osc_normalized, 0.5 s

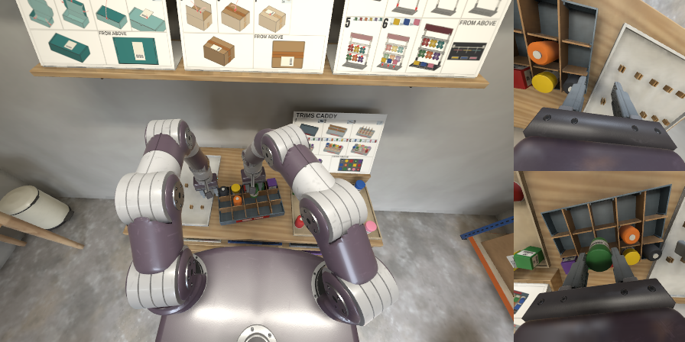R 459 36 977, 0 -1 -100, -21 98 -1, 43. L 444 236 935, -2 0 -100, -22 98 1, 48. Base. Camera 16 5 1755, 57 2 -82, 4 -100 0

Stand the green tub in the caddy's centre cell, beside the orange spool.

[-0.005, 0.097, -0.001, 0.005, 0.008, -0.008, 0.29, 0.000, 0.000, 0.000, 0.000, 0.000, 0.000, -0.01, 0.000, 0.000, 0.000]
